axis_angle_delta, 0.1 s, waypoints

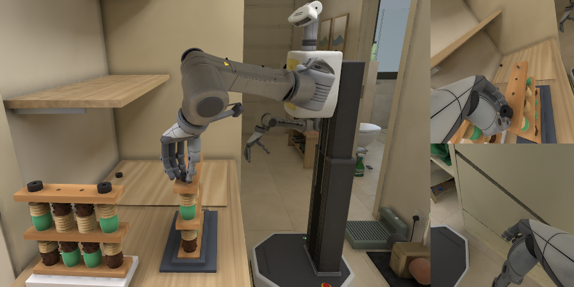R 223 -246 792, -38 0 -93, 93 2 -38, 104, tips 9 -10 133, 25 112 135, 7 113 135, -11 113 131. L 531 733 1118, 1 0 -100, -63 77 -1, 20, tips 15 -32 134, 25 -69 135, 7 -66 135, -11 -63 132. Base. Camera 446 1360 1400, 2 -95 -31, -100 -2 -1

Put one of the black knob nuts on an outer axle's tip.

right position: 0.0 0.0 0.0; rotation: -0.04 -0.96 -0.28 0.4; index: 0.0 0.0 0.0; middle: 0.0 0.0 0.0; ring: 0.0 0.0 0.0
left position: -0.3 0.0 0.1; rotation: 0.12 0.12 0.99 3.3; gripper: 0.5; thumb: -0.1 -0.2 0.0; index: 0.0 0.2 -0.1
base: 0.0 -0.1 0.0
